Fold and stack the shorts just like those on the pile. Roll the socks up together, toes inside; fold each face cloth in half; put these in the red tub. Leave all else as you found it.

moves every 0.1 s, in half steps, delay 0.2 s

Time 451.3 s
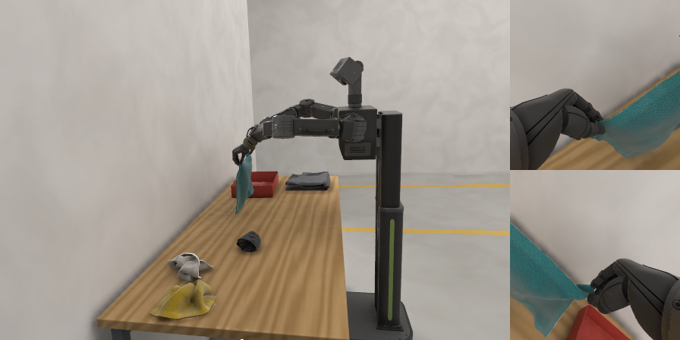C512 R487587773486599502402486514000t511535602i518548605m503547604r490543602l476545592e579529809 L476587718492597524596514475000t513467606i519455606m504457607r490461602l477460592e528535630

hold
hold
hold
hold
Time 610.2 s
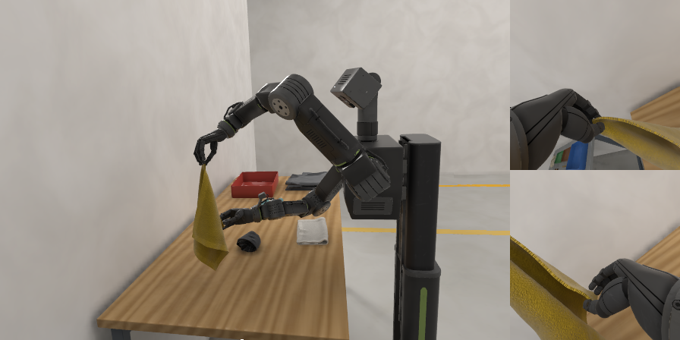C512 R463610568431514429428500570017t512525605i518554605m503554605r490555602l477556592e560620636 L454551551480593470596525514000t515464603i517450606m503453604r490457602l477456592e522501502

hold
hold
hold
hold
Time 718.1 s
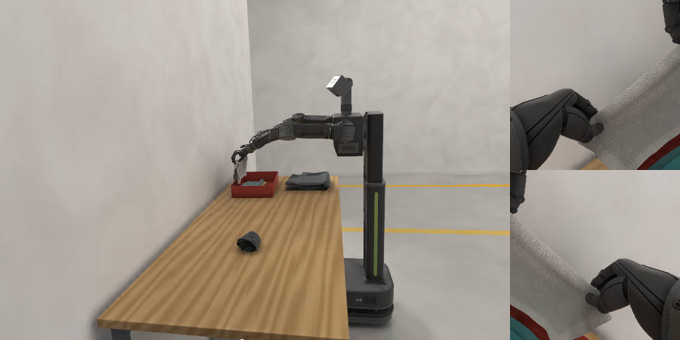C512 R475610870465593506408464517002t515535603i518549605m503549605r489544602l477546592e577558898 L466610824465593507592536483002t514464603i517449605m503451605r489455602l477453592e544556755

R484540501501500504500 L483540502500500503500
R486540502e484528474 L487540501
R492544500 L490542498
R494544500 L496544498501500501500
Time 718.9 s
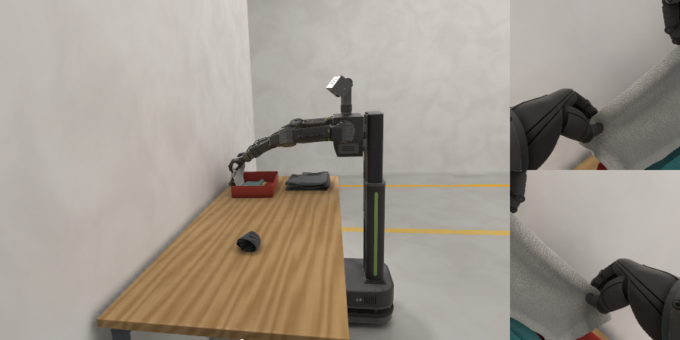C512 R470624871463593507409463517002t515535603i518549605m503549605r489544602l477546592e574566893 L462624824464593507591537483002t514464603i517449605m503451605r489455602l477453592e544566761

R540518493 L541518492
R546516491 L546516491
R547516492 L546516491
R544516492 L543518490
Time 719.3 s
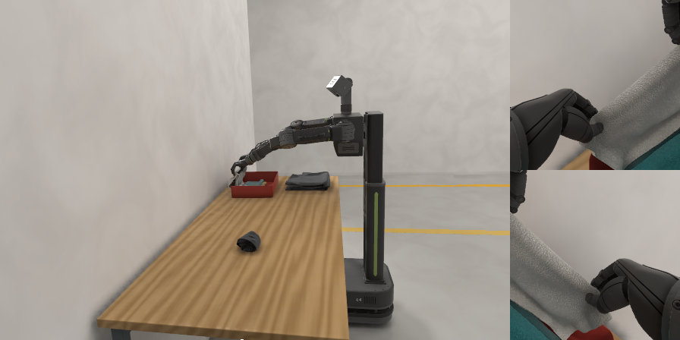C512 R475628870463593507409462517002t515535603i518549605m503549605r489544602l477546592e576568896 L467627824463593507591537483002t514464603i517449605m503451605r489455602l477453592e544566758

R543520493499500499500 L541520492
R541522492499500496500 L541522492500500497500
R540526493 L540524493499500496500
R537528493500500494500e508506509 L539528492499500493500
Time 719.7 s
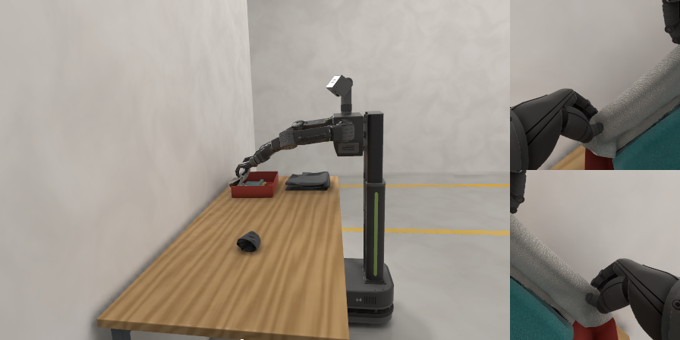C512 R482631869463593507409463517002t515535603i518549605m503549605r489544602l477546592e579570900 L473631822463593507591537483002t514464603i517449605m503451605r489455602l477453592e544567754

R536530494500500494500e505506506 L537530493e500508497
R534530493499500493500 L536532492499500493500
R536530492499500493500 L534530493499500493500
R537528493498500491500 L536528492499500493500
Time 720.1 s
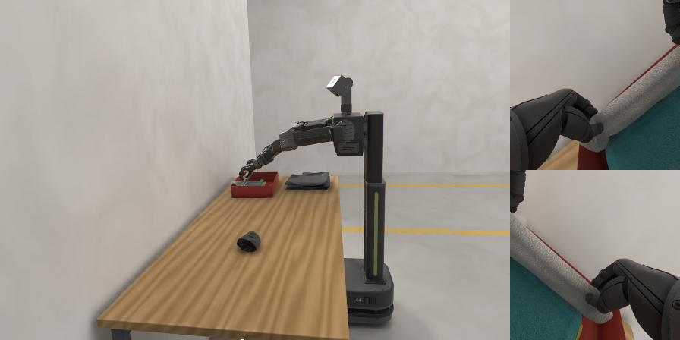C512 R487635868466594506408466517002t515535603i518549605m503549605r489544602l477546592e580571902 L479635821466594506592534483002t514464603i517449605m503451605r489455602l477453592e544568752

R537528493498500491500 L537528493498500491500
R538528495499500490500 L537526493498500491500
R539528492499500490500 L539526492498500489500
R537526493499500490500 L539526492499500490500
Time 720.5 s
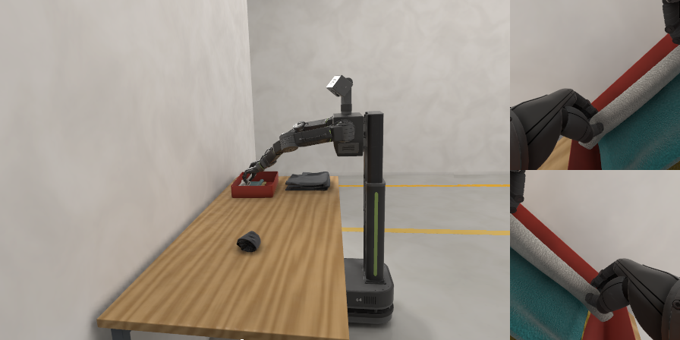C512 R493640867470595505406470517002t515534603i518549605m503549605r489544602l477546592e582572904 L484640820470595505594530482002t514464603i517449605m503451605r489455602l477453592e544570751

R534522493499500490500 L537524493499500490500
R533518494498500491500 L531520493498500491500
R527514494499500493500e503500503 L526516495499500493500
R521512497e500498500 L520510495
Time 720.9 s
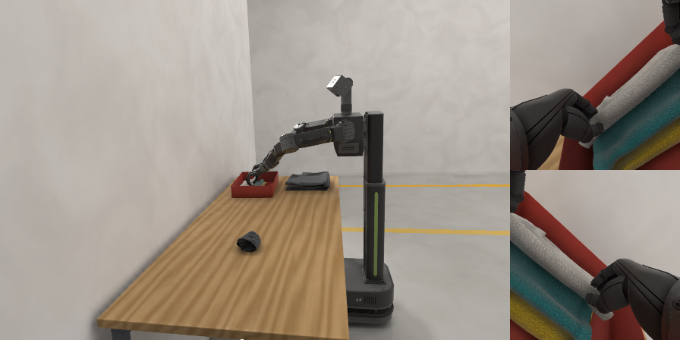C512 R498644866475597505405475518002t515534603i518549605m503549605r489544602l477546592e583574905 L490644819476597505595525482002t514464603i517449605m503451605r489455602l477453592e545571749

R513506496499500496500 L514506498500500497500i500509497
hold
L504500499
hold
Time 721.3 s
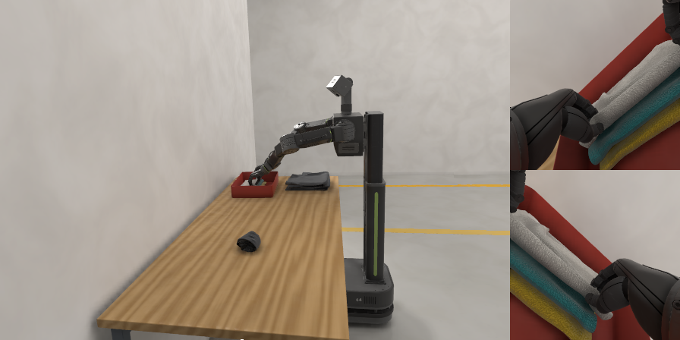C512 R501646866478597504404477518002t515534603i518549605m503549605r489544602l477546592e583573905 L492646819478597504596523482002t514464603i518449605m503451605r489455602l477453592e545572749

hold
R506498500 L504498499
R508500500 L507498496
R511500500501500501500 L510500496
R513500499 L512500495
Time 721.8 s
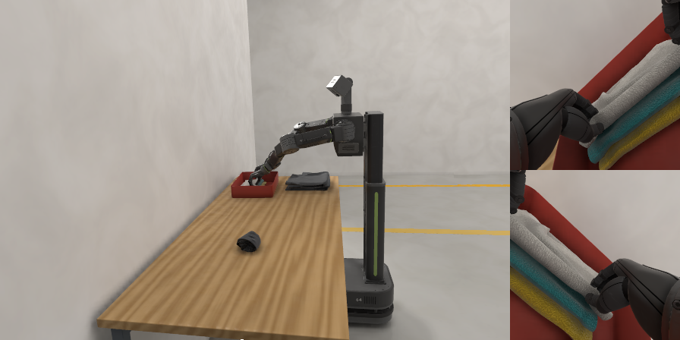C512 R501646866478598504404478518002t515534603i518549605m503549605r489544602l477546592e583573905 L493646819478597504596523482002t514464603i518449605m503451605r489455602l477453592e545572749

R513500499 L512500495e499494501
R513500499 L510500493e499494501
L507498496e498496504
hold
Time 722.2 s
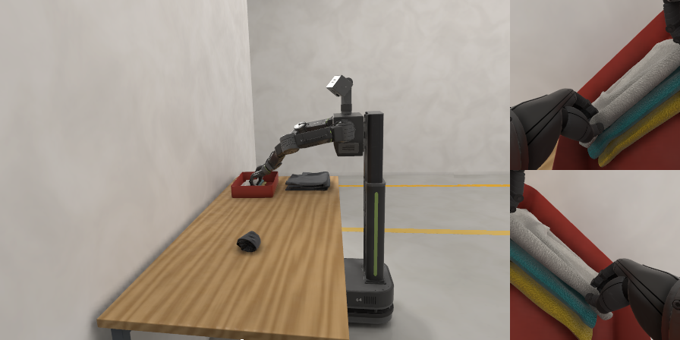C512 R503646865478597504404477518002t515534603i518549605m503549605r489544602l477546592e584573906 L494646818478597504596523482002t514464603i518449605m503451605r489455602l477453592e545571748

hold
hold
R503498500
hold
L503498497
R503498500 L503498494
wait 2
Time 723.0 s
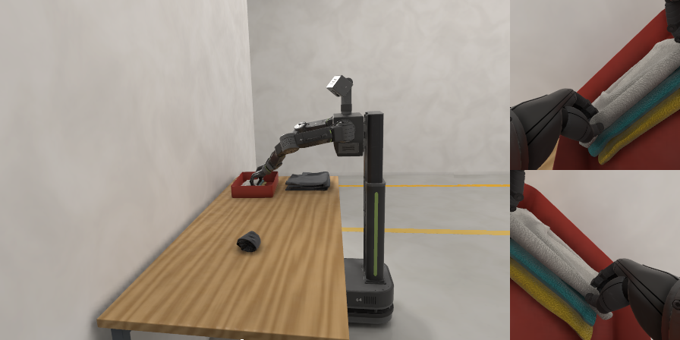C512 R503646866478597504404477518002t515534603i518549605m503549605r489544602l477546592e584573907 L495646818478597504596523482002t514464603i518449605m503451605r489455602l477453592e545571748

hold
hold
R504498499500500497500 L504498499499498496500
R506498500499500496500 L506498497497498494500
R507496499499500493500t499506498i499495498m500498499r500502500l500502500 L507498499499500493500t500495498i499507498m500502499r500499500l499499500
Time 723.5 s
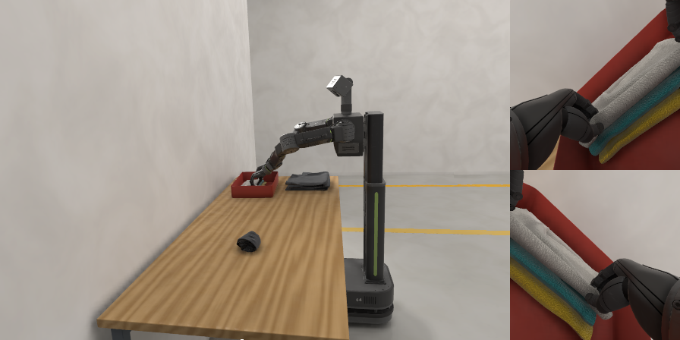C512 R503646866478597504404477518002t515534603i518549605m503549605r489544602l477546592e584573907 L495646818478597504596522482002t514464603i518449605m503451605r489455602l477453592e545571748

R507496499499500493500t498498500i499499499m500501500r500506500l500505500 L509496498499500493500t499503500i500502499m500499500r500495500l499495500
R509496498498500491500t498491501i500504500m500505500r500508500l500509500 L509496498499500493500t499510502i500498500m500496501r500493500l500492500
R509496498498500491500t498492501i500502500m500503500l500507500 L509496498498500491500r500493500l500494500
R509496498498500491500t498488501i500507500m500507500r500508500l500508500 L507496499498500491500t499512501i500494500m500494500r500492500l500493500
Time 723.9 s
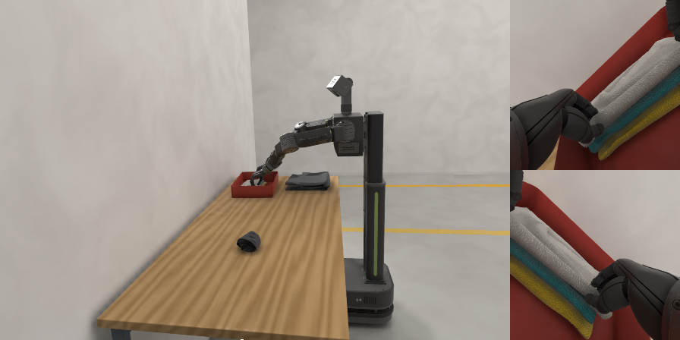C512 R504646865482598504403481518006t514532603i517550605m503550605r489549602l477550592e584572907 L496646818482598503597518482006t513468603i518449605m503449605r489451602l477449592e545570748

R509496498498500491500t499495501i500503501m500503501r500504500l500504500 L507496499498500491500t499505500i500498500m500498500r500496500l500497500
R509496498498500491500t500494500i500506500m500506500r500507500l500506500 L507496499498500491500t500506500i500494500m500494500r500494500l500493500
R509496498499500490500t500498500i500502500m500502500r500503500l500503500 L509496498499498490500t500501500i500498500m500498500r500498500l500497500
R507496499t500495500i500506500m500506500r500506500l500506500 L509498498t500506500i500494500m500494500r500494500l500493500
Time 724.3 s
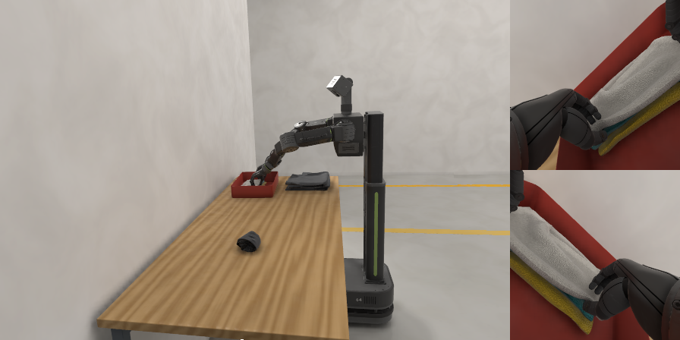C512 R506646865486599502403486518021t512522605i518556606m503556605r489556602l477558592e584571907 L497646817487599502597513482020t512478604i518445605m503445605r489444602l477443592e544569748

R507496499500500492500t500498500i500502500m500502500r500502500l500502500 L509496498499500493500t500502500i500498500m500498500r500498500l500498500
R509494498498500491500t500496500i500504500m500504500r500504500l500504500 L510494499499500493500t500505500i500496500m500496500r500495500l500496500
R509490498498500491500t500498500r500502500 L510490499498500491500t500502500r500498500
R509488498498500491500t500497500i500503500m500503500r500503500l500503500 L510488499499500490500t500503500i500497500m500497500r500497500l500497500
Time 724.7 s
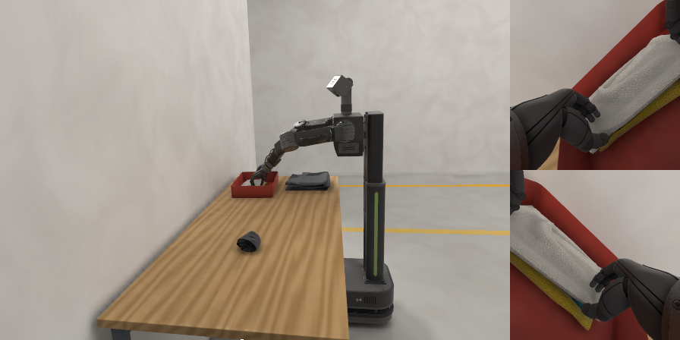C512 R507645865491600502402491518029t512519604i518560605m503560605r489561602l477562592e584570907 L498645817491600501598509483029t512481604i518440605m503440605r489440602l477438592e544568748

R509486498499500493500i500502500 L509488498499500490500
R509486498499500493500t500498500i500502500l500502500 L509488498498500491500t500502500i500498500m500498500r500498500l500498500
R509484498499500493500r500501500 L509486498499500493500
R509478498499500493500e494478497 L507478499499500493500
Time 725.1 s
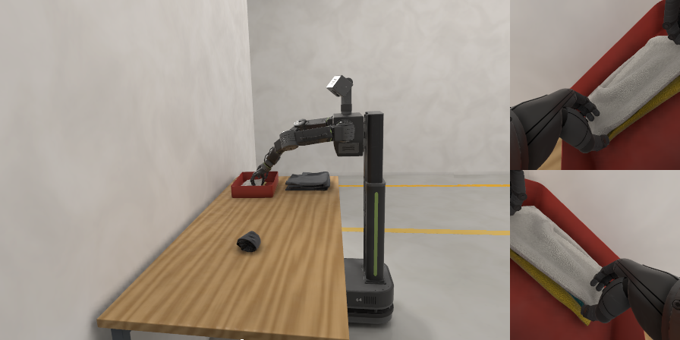C512 R508644865495600501402495518035t512516604i518563605m503563605r489563602l477565592e584568907 L499644817496600500598504483034t512484604i518437605m503437605r489437602l477435592e544566747

R507470499 L506470497e499480499
R504462499 L504462499e499476499
R504460499500500497500 L504458499e499470499
R504458499 L504458499499500499500
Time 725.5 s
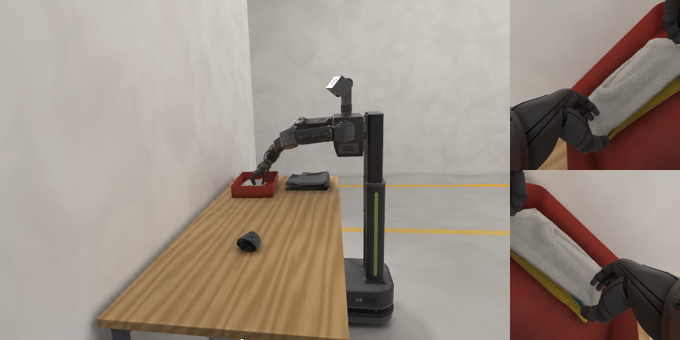C512 R509640865498600500402498518036t512515604i518564605m503563605r489564602l477566592e584564907 L500640817499600500598501483036t512485604i518436605m503436605r489436602l477434592e544563747

R504458499500500497500 L504458499
R504460499 L504460499
R504462499500500500500 L504460499
R504462499 L504462499501500501500
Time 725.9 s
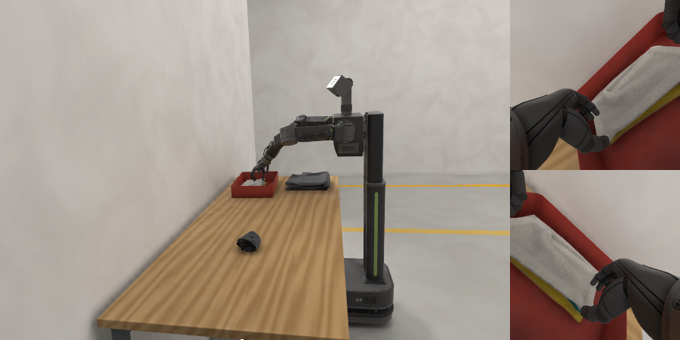C512 R509634865500600500402500518036t512515604i518564605m503563605r489564602l477566592e584560908 L500634817500600499598500483036t512485604i518436605m503436605r489436602l477434592e544559746

R504462499500500503500 L504462499
R504462499 L504462499501500504500
R506462497501498504500 L506462497
R506462497 L506464497
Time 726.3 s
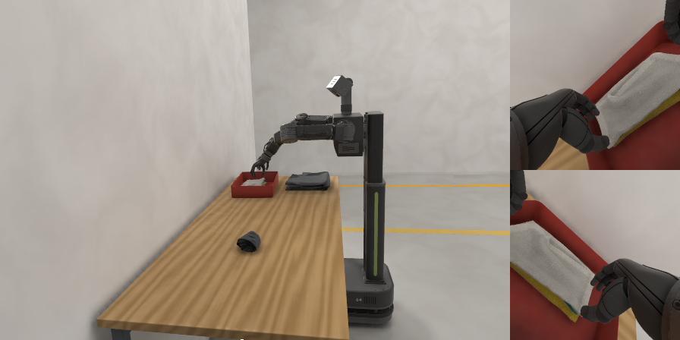C512 R509628865499600500402499518036t512515604i518564605m503563605r489564602l477566592e585558909 L501628817499600500598501483036t512485604i518436605m503436605r489436602l477434592e545556744

R504464499501500504500 L504464499500500503500
R504474499 L504474499
hold
hold
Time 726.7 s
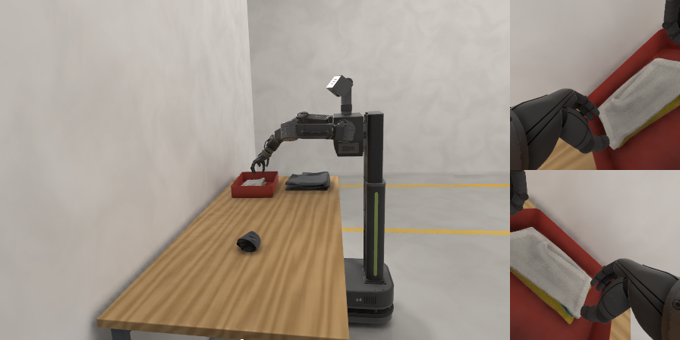C512 R510623864497600501402497518036t512515604i518564605m503563605r489564602l477566592e587555911 L501623817497600500598503483036t512485604i518436605m503436605r489436602l477434592e545554743

hold
hold
R506496503 L497498503501500501500i500501500m500501500l500501500
R508494509 L491498508501502501500t500499500i500502500m500502500r500502500
R514492515 L482500516501504504500t501495500l500502500
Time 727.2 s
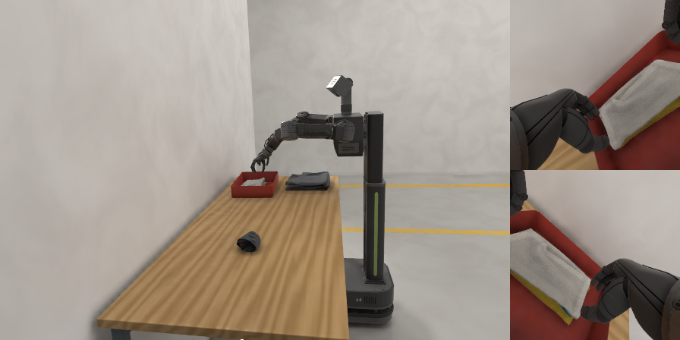C512 R510622865496600500402496518036t512515604i518564605m503563605r489564602l477566592e587555911 L501622817497600500598503483036t512485604i518436605m503436605r489436602l477434592e545553743

R519492521501498501500e518492516 L475504520503506506500t500498500m500502500r500503500l500501500e495504524
R526490528e525492524 L468506527502508509500t500497500i500501500l500503500
R528488534500498503500e531490528 L463510531502510509500t501493499i500504500m500503500r500503500l500504500
R534488537500498503500 L462514535504512510500t500498500
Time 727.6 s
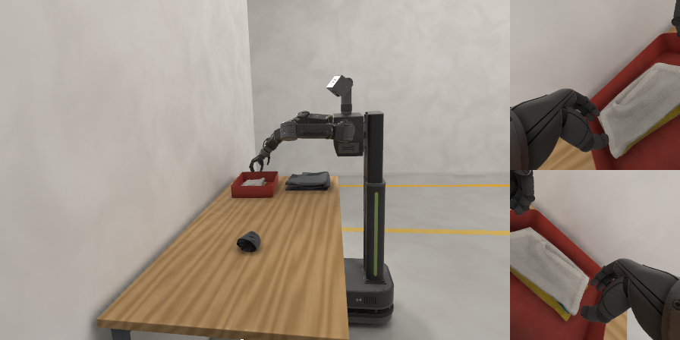C512 R512621868496600501402496518036t512515604i518564605m503563605r489564602l477566592e590554913 L497622820495600501598506480031t513482604i518438605m503439605r489439602l477436592e544554746

R535484538500498503500 L462516538504512510500t500496500i500502500r500504500l500504500
R538482541 L462520538502512511500t500501500i500501500m500502500l500501500
R539482540501498501500 L464520538502512511500t500499500i500501500r500504500l500504500
R542482540501498501500 L466524537504510513500t500494498i500504499m500502499r500503500
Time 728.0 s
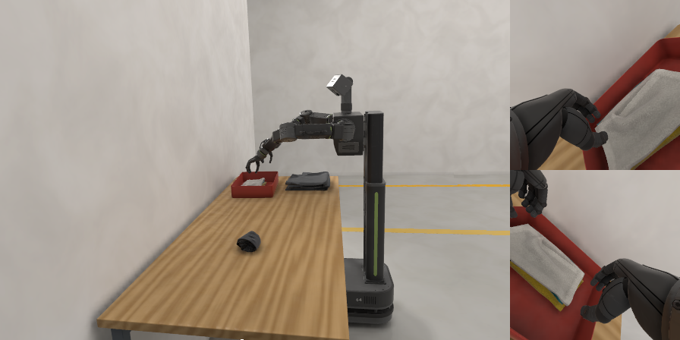C512 R517619874494600501402494517036t512515604i518564605m503563605r489564602l477566592e596553919 L491625826490599503596511474024t513478604i518442605m503441605r489442602l477440592e544557752

R542480540501498504500 L469526537505510512500t500497500i500504500m500505500r500505500l500505500
R544478539 L473530539504510510500t500497500i500504500l500504500
R544478539500498503500 L474532537504510510500m500504500r500505500l500505500
R545478537500498503500 L480536537502508509500t500498501i500504500m500505500
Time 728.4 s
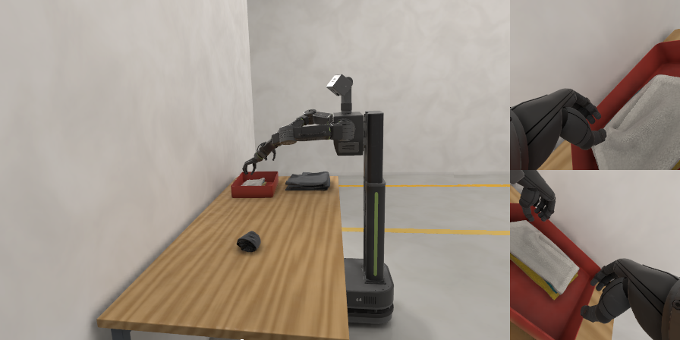C512 R523616880492600501402492516036t512515604i518564605m503563605r489564602l477566592e605553925 L485629832484599505594516469017t513475604i518445605m503446605r489447602l477445592e544562758

R544478536e558492525 L482540536504508507500t500498500i500504500m500505500r500505500l500505500
R544478533501498501500 L483544532504508507500t500497500i500504500m500505500r500503500
R544480530501498501500 L486548529504508507500t500496500i500504500m500505500r500505500l500505500e514544544
R540480526501498501500 L489552521504506507500i500504500m500505500r500506500l500506500e514540544
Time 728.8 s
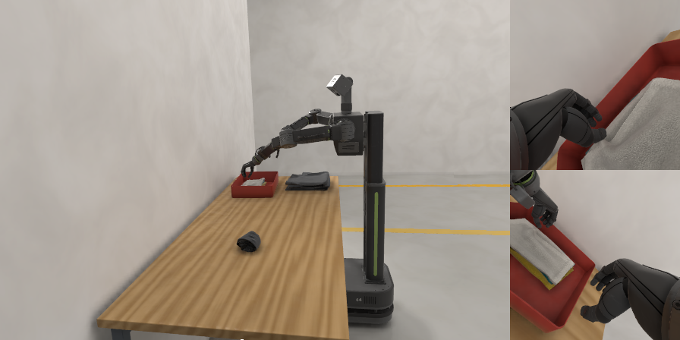C512 R530613887491600501402491515036t512515604i518564605m503563605r489564602l477566592e615552929 L481636838481598507591520465010t513473604i518450605m503451605r489452602l477450592e545569764

R536482521 L492554515503504506500t500496500i500504500m500505500e517544539
R529486517 L495552510t500496500i500504500m500504500e517544533
R524490511 L497546506t500496500i500505500e516540529
R517492506 L497538500t499496500
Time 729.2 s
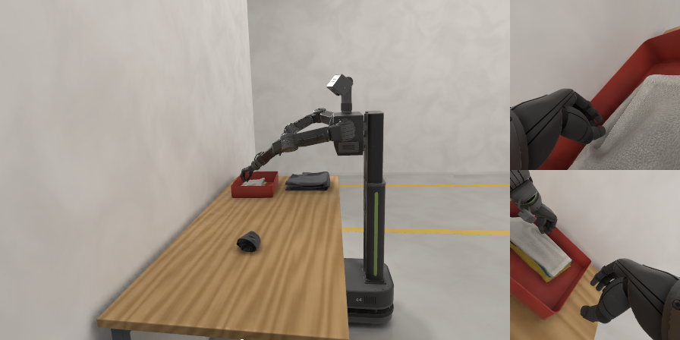C512 R536610891490599501401490514036t512515604i518564605m503563605r489564602l477566592e622552931 L480644842479597509590523462000t513468604i518454605m503457605r489458603l477456592e547575770

R511494503 L501528499t500497500i500502500
L502516496t500494498i500503499m501502499
L503508497501500501500t501489496i499506498m501505499r500504500l500502500
R503498497 Lt502485494i499508497m501506498l500504500
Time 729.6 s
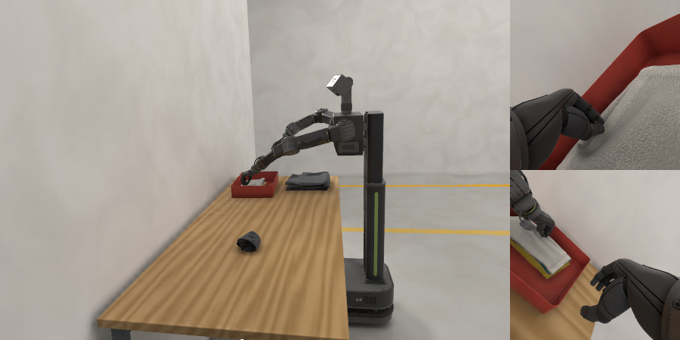C512 R537609892490600502401490514036t512515604i518564605m503563605r489564602l477566592e625552932 L479649842478597509590524462000t513466605i518457606m503458605r489458602l477456592e549579773

hold
Li499509497
hold
Li499509496
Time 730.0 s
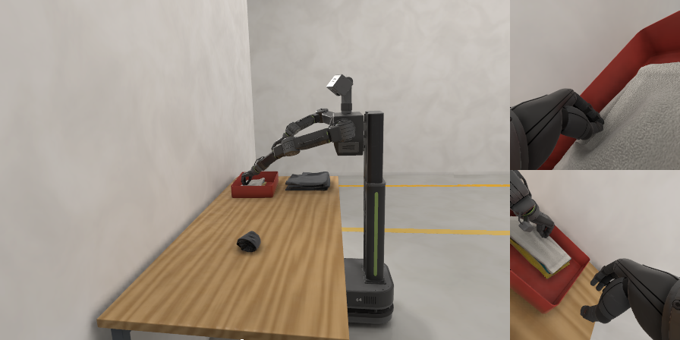C512 R538609892490600502401490514036t512515604i518564605m503563605r489564602l477566592e625552932 L479650842478597510589524462000t513462604i518456606m504460605r489462603l477460592e549580773

Lt502487495i499509496m500504498
Li499509496
R502498496
hold
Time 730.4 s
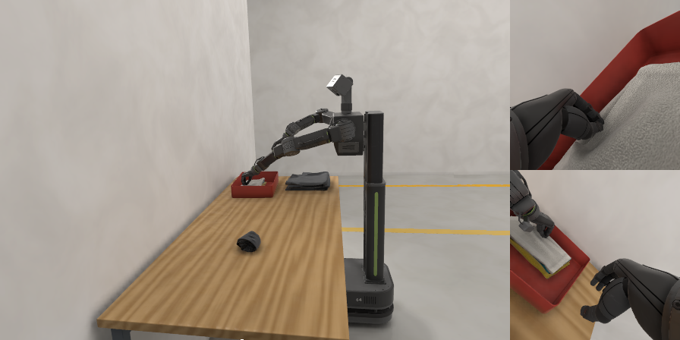C512 R538609892490600501401490514036t512515604i518564605m503563605r489564602l477566592e625553932 L479650842478597510589524462000t513462604i518456606m504461605r489462602l477460592e549580773

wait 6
L503500497
hold
hold
L501500499
hold
hold
hold
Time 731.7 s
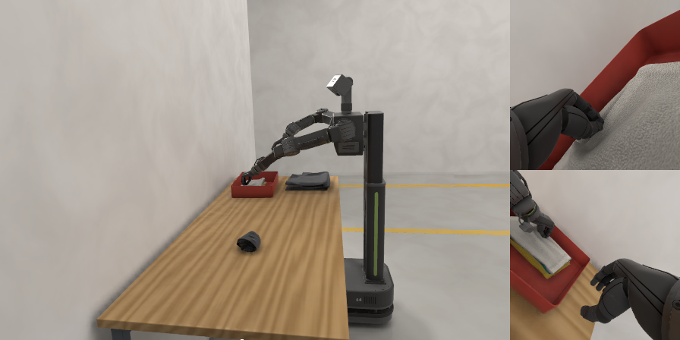C512 R538609892490600501401490514036t512515604i518564605m503563605r489564602l477566592e625552932 L479650842478597510589524462000t513462604i518456606m504461605r489462602l477460592e549580773

L500500497
L496500498
L494500500
L494500500
L494500500
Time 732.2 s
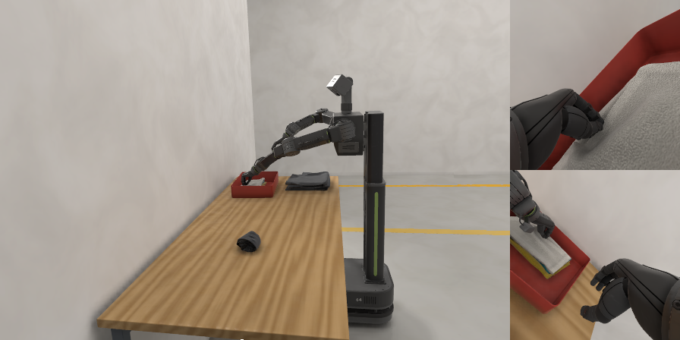C512 R538609892490600502401490514036t512515604i518564605m503563605r489564602l477566592e625552932 L478650842478597510589524462000t513462604i518456606m504461605r489462602l477460592e549580774

L494500500
L493500501
L493500501
L494500500
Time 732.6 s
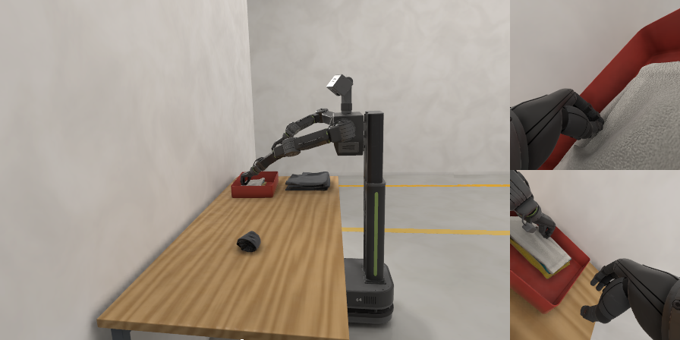C512 R538609892490600501401490514036t512515604i518564605m503563605r489564602l477566592e625552932 L477651843478597510589524462000t513461604i518456606m504461605r489462602l477460592e550581776

L494500500
L494500500
L494500500
L494498500
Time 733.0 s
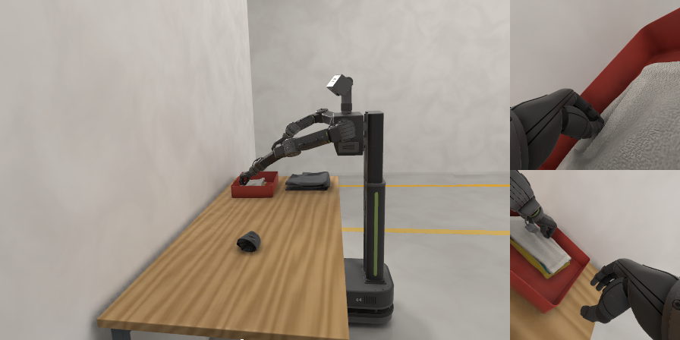C512 R538609892490600501401490514036t512515604i518564605m503563605r489564602l477566592e625552932 L476651843478597510589524462000t513461604i518456606m504461605r489462602l477460592e551582778

L494498500
L496500501
L494500500
hold
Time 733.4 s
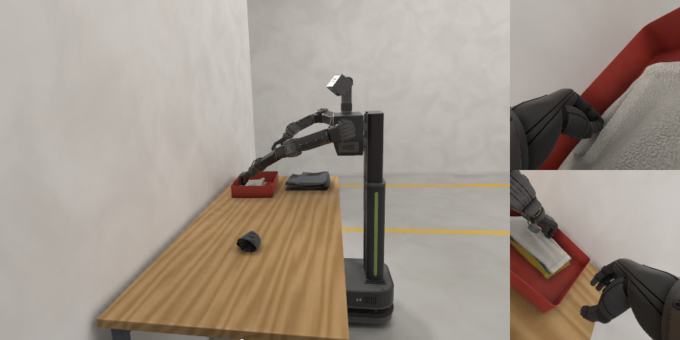C512 R538609892490600501401490514036t512515604i518564605m503563605r489564602l477566592e625552932 L474651844478597510589524462000t513461604i518456606m504461605r489462602l477460592e552583781

hold
hold
hold
hold
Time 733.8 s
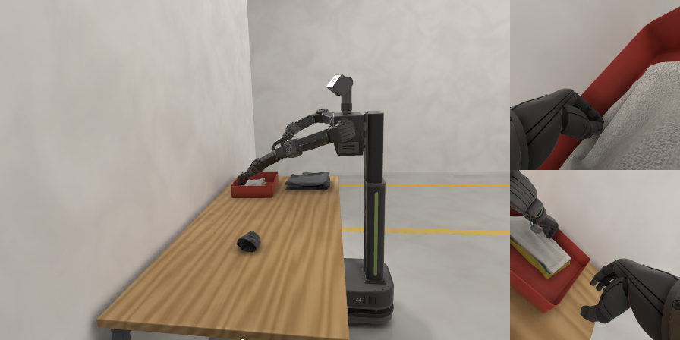C512 R538609892490600501401490514036t512515604i518564605m503563605r489564602l477566592e625552932 L473651844478597510589524462000t513461604i518456606m504461605r489462602l477460592e554584783

L506492495
L507486493
L509478492499502501500
L513470491e482482460
L522466485
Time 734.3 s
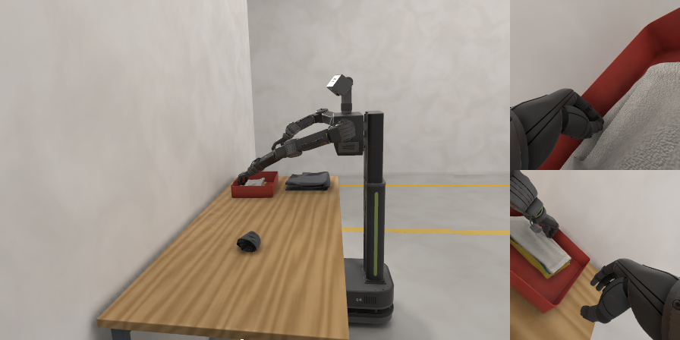C512 R538609892490600501401490514036t512515604i518564605m503563605r489564602l477566592e625552932 L473650844478597510589524462000t513461604i518456606m504461605r489462602l477460592e552583781

L531464480500500500500
L538468476
L544474473t501491496i499509497m500501499r500498500l500499500
L548480472m500500499r500496500l500496500
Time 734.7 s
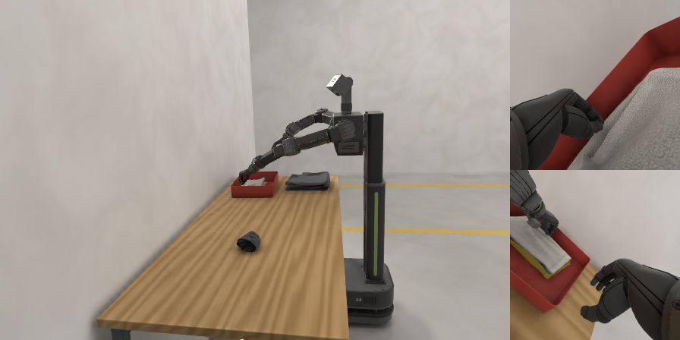C512 R538609892490600501401490514036t512515604i518564605m503563605r489564602l477566592e625552932 L476646842477597509589524462000t513461604i518456606m504461605r489462602l477460592e548579771

L548486472i499509497
L548492472t501495498i499507497m500500499
L548498472t500500499i500503499m500499500e495490456
L548506472
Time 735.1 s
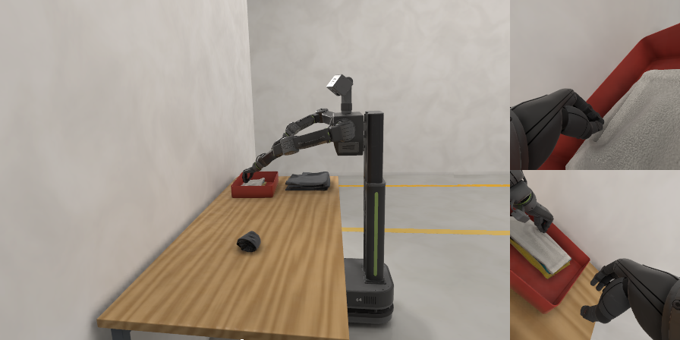C512 R538609892490600501401490514036t512515604i518564605m503563605r489564602l477566592e625552932 L483643838477597509589525462000t512462603i518457606m504460605r489459602l477457592e546576762

L545514472
L532522479
L520528487
L509528492
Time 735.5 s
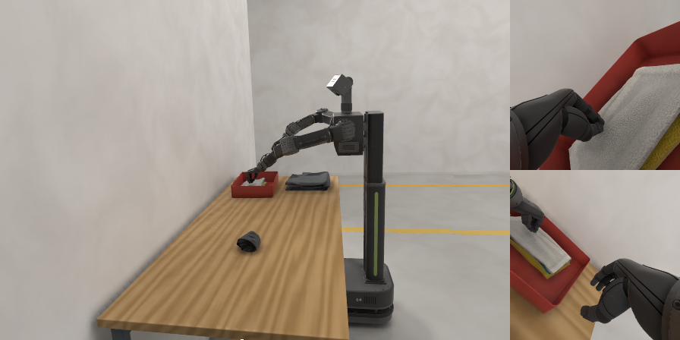C512 R538609892490600501401490514036t512515604i518564605m503563605r489564602l477566592e625552932 L490644834477597509589525462000t512464603i518458606m504460605r489458602l477456592e546576756

L504524496
Lt500495498i500503499m500503500r500504500l499503500
Lt501489496i499506498m500504499l500504500
Lt501486495i499508497m500505499
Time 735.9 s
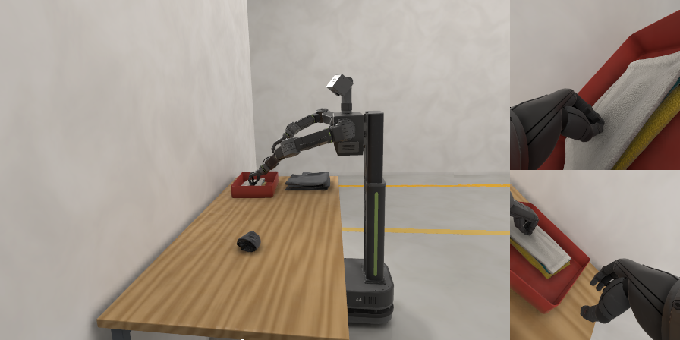C512 R538609892490600501401490514036t512515604i518564605m503563605r489564602l477566592e625552932 L492648833477597509589524462000t512464603i518458606m504460605r489458602l477456592e546579755

L501500499m500504498
Lt502487495
Lt502487495i498508496m501504498
hold
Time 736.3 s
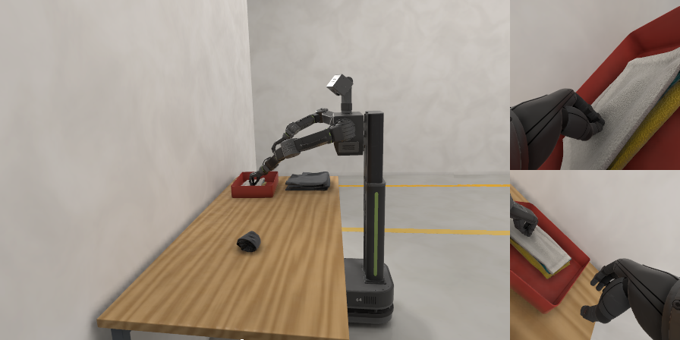C512 R538609892490600501401490514036t512515604i518564605m503563605r489564602l477566592e625552932 L492649833477597509589524462000t512462603i519458605m503462605r489462602l477460592e546579756

Li498509496
hold
hold
L501500499501500499500
hold
